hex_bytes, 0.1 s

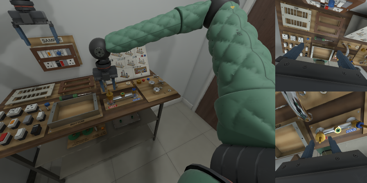R -158 333 446, 0 100 0, 95 0 32, 47. L -470 118 545, 0 100 0, 92 0 39, 110. Base. Head -23 38. Camera 1294, 0 62 78, 100 0 0

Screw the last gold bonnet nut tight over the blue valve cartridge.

83187F79D8018045D288E800800800800800800000800800800800800
